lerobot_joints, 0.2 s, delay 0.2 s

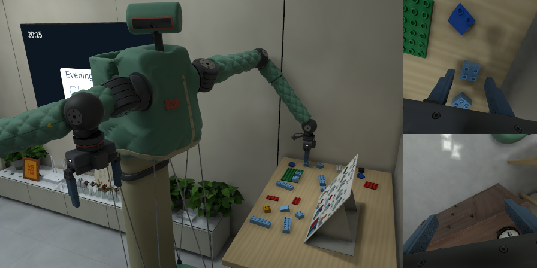R joints -56 76 74 129 95 -108 27, 440 -593 538, 0 0 -100, 0 100 0, 110. L joints 61 97 -113 89 96 -38 6, 339 881 51, 0 0 -100, -31 95 0, 50. Torso joints 848. Base. Camera 1145 -990 970, -62 70 -35, 76 65 -4
{"right_j1.pos": -56.3, "right_j2.pos": 76.4, "right_j3.pos": 74.5, "right_j4.pos": 128.8, "right_j5.pos": 95.1, "right_j6.pos": -108.2, "right_j7.pos": 27.1, "right_grip.pos": 100, "left_j1.pos": 60.7, "left_j2.pos": 96.8, "left_j3.pos": -112.6, "left_j4.pos": 89.4, "left_j5.pos": 96.3, "left_j6.pos": -38.4, "left_j7.pos": 6.5, "left_grip.pos": 46, "t1.pos": 847.7, "forward.pos": 0.0, "left.pos": 0.0, "turn_left.pos": 0.0}

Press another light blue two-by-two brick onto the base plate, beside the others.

{"right_j1.pos": -56.3, "right_j2.pos": 76.3, "right_j3.pos": 74.5, "right_j4.pos": 128.8, "right_j5.pos": 95.1, "right_j6.pos": -108.2, "right_j7.pos": 27.1, "right_grip.pos": 100, "left_j1.pos": 58.9, "left_j2.pos": 93.9, "left_j3.pos": -114.2, "left_j4.pos": 86.6, "left_j5.pos": 98.5, "left_j6.pos": -35.1, "left_j7.pos": 5.5, "left_grip.pos": 46, "t1.pos": 847.8, "forward.pos": 0.1, "left.pos": 0.0, "turn_left.pos": 0.0}
